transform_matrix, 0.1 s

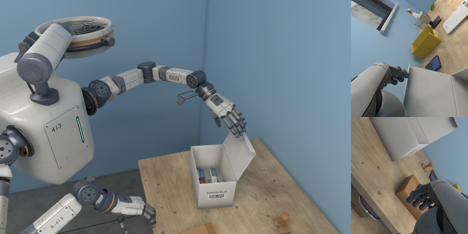R 380 -37 139, 27 -8 -96, 54 84 8, 58, tips 15 10 125, 21 84 125, 4 84 125, -12 84 122, -28 86 109. L 508 374 297, 41 15 -90, -80 53 -28, 96, tips 15 12 123, 21 -106 124, 4 -107 126, -13 -107 122, -28 -104 102. Camera 733 -409 891, -41 72 -56, 87 50 0
right matrix: -0.796 0.541 0.271 0.380 0.540 0.837 -0.082 -0.037 -0.271 0.081 -0.959 0.139; gripper: 0.058; thumb: 0.015 0.010 0.125; index: 0.021 0.084 0.125; middle: 0.004 0.084 0.125; ring: -0.012 0.084 0.122; little: -0.028 0.086 0.109
left matrix: -0.439 -0.799 0.411 0.508 -0.832 0.534 0.150 0.374 -0.339 -0.276 -0.899 0.297; gripper: 0.096; thumb: 0.015 0.012 0.123; index: 0.021 -0.106 0.124; middle: 0.004 -0.107 0.126; ring: -0.013 -0.107 0.122; little: -0.028 -0.104 0.102

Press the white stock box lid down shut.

right middle: 0.004 0.083 0.125; little: -0.027 0.086 0.109
left matrix: -0.295 -0.855 0.427 0.518 -0.902 0.397 0.172 0.388 -0.317 -0.334 -0.888 0.304; thumb: 0.015 0.013 0.123; index: 0.021 -0.106 0.125
